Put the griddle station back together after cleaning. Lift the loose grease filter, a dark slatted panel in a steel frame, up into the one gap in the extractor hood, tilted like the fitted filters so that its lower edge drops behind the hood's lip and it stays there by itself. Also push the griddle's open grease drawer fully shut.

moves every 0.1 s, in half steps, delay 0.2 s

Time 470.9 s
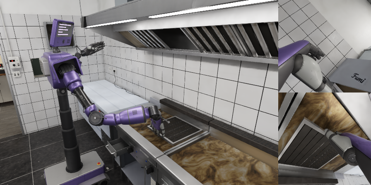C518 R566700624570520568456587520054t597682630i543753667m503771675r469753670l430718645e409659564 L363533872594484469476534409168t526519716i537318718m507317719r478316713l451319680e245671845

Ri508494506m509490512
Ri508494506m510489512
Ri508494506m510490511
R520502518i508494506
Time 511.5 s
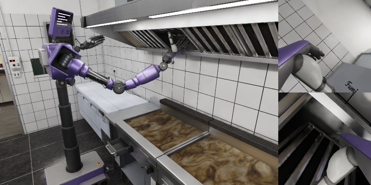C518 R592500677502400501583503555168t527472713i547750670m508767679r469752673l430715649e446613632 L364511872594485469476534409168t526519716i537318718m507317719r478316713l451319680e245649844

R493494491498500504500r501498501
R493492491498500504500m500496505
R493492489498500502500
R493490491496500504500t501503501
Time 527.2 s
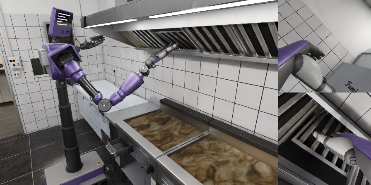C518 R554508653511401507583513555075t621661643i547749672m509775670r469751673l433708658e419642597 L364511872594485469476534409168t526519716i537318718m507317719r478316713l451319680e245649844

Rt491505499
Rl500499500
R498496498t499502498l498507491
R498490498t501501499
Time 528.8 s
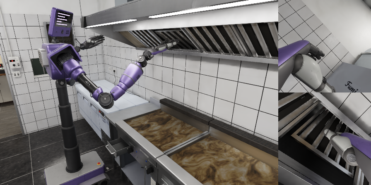C518 R557494657525404516580529552052t597682630i547751669m509769677r469754671l431711655e427623573 L364511872594484470476534409168t526519716i537318718m507317719r478316713l451319680e245649844

R514460495496498504500m498498503
R518462495496498506500
R520468494495500506500m499497504
R520470494495500506500
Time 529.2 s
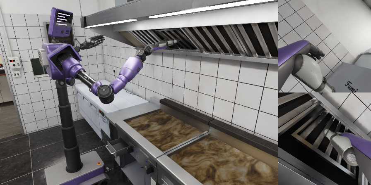C518 R561488658535409523576542550052t597682630i547751669m506770677r469754671l431711655e432599553 L363511872594484470476534409168t526519716i537318718m507317719r478316713l451319680e246649844

R518476497493500509500m501496505
R518478499493500509500m502495506
R516480501495500506500m503495506
R514480503496500504500m503495506 L496498500
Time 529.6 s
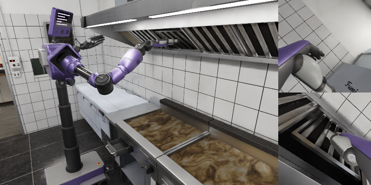C518 R565486660544415529571553547053t597682630i547751669m505771676r469754671l431711655e432581544 L364511872594484470476534409168t526519716i537318718m507317719r478316713l451319680e246649844

R510486501496500502500m504495506
R506490498498500500500m503495505
hold
Rm503496504
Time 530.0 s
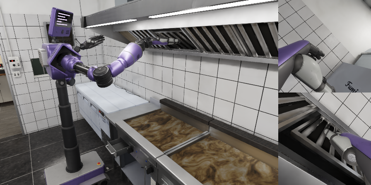C518 R569484661551420533566561544052t597682630i547751669m507768679r469753671l431711655e432566539 L364511872594484470476534409168t526519716i537318718m507317719r478316713l451319680e246649844

hold
hold
R498488494
R496482496504502494500
R494476496
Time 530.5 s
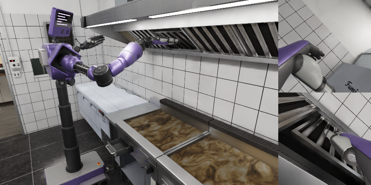C518 R569484662551421534566561544051t597682630i547751669m508768679r469753671l431711655e432565539 L364511872594485469476534409168t526519716i537318718m507317719r478316713l451319680e245649844

R494470496505502492500
R496468494m501493508
R499470488
R503474482m501490512
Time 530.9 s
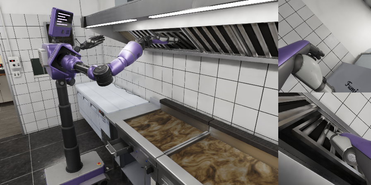C518 R569482662551421533566561544054t597682630i547751669m509772673r469754670l431711655e433564539 L364511872594485470476534409168t526519716i537318718m507317719r478316713l451319680e245649844

R506478477m501489513
R508484479m501488514
R507488483m502487514
Rm502487514
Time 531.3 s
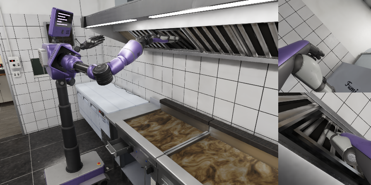C518 R570479659551421533566561544054t597682630i547751669m507772674r469754670l431711655e432562538 L364511872594485469476534409168t526519716i537318718m507317719r478316713l451319680e245649844

R500486494
Rm502488513
hold
R496484498505502492500m502488513
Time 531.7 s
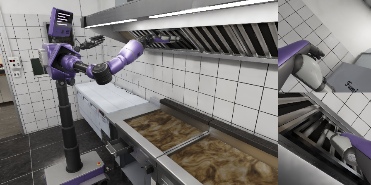C518 R571480657551421534566561544052t597682630i547751669m507769677r469754670l431711655e431561537 L364511872594485469476534409168t526519716i537318718m507317719r478316713l451319680e245649844

hold
hold
R492486503
R488486505
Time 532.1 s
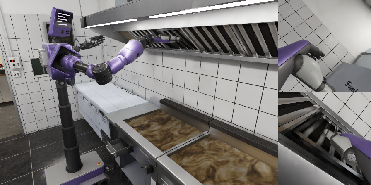C518 R571480657551421534566562544052t597682630i547751669m508769678r469754670l431711655e431561537 L364511872594485469476534409168t526519716i537318718m507317719r478316713l451319680e245649844

R487488507e539556557
R485492509505500492500m499489512
R489500507505500494500
R494506504506500496500m497489511
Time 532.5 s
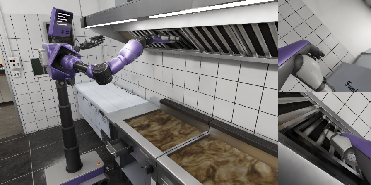C518 R570480658551421534566562543052t597682630i547751669m510768678r469754670l431711655e432561538 L364511872594485469476534409168t526519716i537318718m507317719r478316713l451319680e245649844

R500508506504498498500m496490510
R507506509504498498500
R513498515502498500500m496494506
R520494518502498502500m497495505
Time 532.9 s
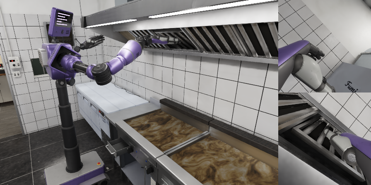C518 R569484659554424535565564541050t597682630i547751669m510764683r469754670l431711655e431561537 L364511871594485469476534409168t526519716i537318718m507317719r478316713l451319680e245649844

R518488519502498500500m497495505
R511486515504498498500m498495506
R507484509m498495506
hold
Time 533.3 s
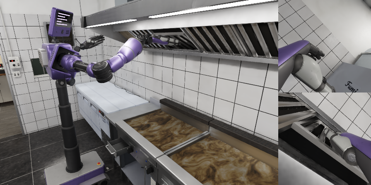C518 R573486663559430539559571537051t597682630i547751669m507767679r469754670l431711655e433557538 L364511872594485470476534409168t526519716i537318718m507317719r478316713l451319680e245649844

R502486504m499493508l499504494
Rl499505493
R502488504i500499501l499505492
R509488507l499505492
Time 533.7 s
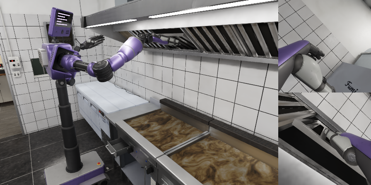C518 R573486663560431540558572537052t597682630i547752669m507769678r469754670l431711654e433556538 L364511872594485470476534409168t526519716i537318718m507317719r478316713l451319680e245649844

R515490513507500489500l500500499
R526494520l500499500
R532496525507502489500m500492509l500499501
R534498527505502490500m501492508l499504495
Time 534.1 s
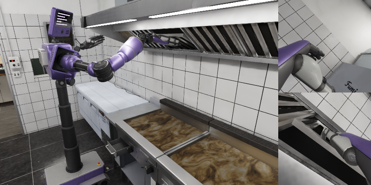C518 R575486664560431541558573537052t597682630i547752669m506769678r469754670l431711655e435557541 L363511871594485470476534409168t526519716i537318718m507317719r478316713l451319680e245649844

R534502527505502490500i500499501l499505493
R532504525m502493507l499506492
R530502526507500489500l499506492
R530502526505500490500l499506491
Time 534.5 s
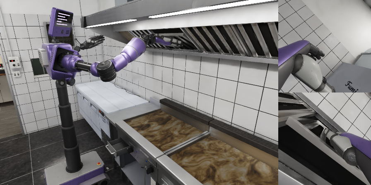C518 R581489669560432542558573535052t597682630i547752669m506768678r469754670l431710655e438558545 L364511872594485470476534409168t526519716i537318718m507317719r478316713l451319680e245649844

R530500526i500497503l499506491
R522494524507500485500m501493508
R513492517l499504495
R498482506507500485500t500499501i500497504l499503497
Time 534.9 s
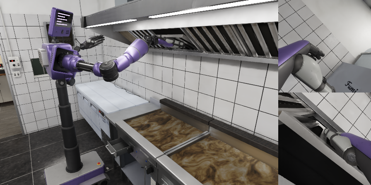C518 R587493673560433543558574534052t597682630i547752668m507768678r469754670l431713652e442559551 L364511871594485470476534409168t526519716i537318718m507317719r478316713l451319680e245649844

R486470497509498483500l499503497
R479460492511498483500l499503495
R477454490509498483500l500501499
R479446490509498483500i500496505l500501498
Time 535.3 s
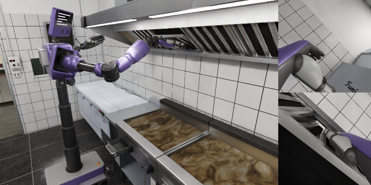C518 R588493675559432543560573534052t596682630i547752668m508769678r469754670l430716648e443560552 L364511872594485469476534409168t526519716i537318718m507317719r478316713l451319680e245649844

R481444491511498485500l500500499
R486454495509500487500r500498502l500499501
R490466497507500489500l500501498
Ri501498502l500502497
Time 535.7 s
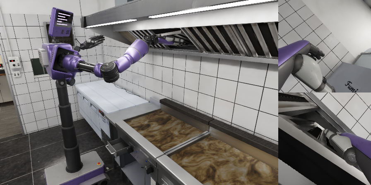C518 R584485673555427541563568537052t597682630i547750670m508768679r469754669l430715650e442561551 L364511872594485469476534409168t526519716i537318718m507317719r478316713l451319680e245649844

Rm500494507l499502496
Rt500501500l499502495
hold
Ri501498502m499494507l499505492
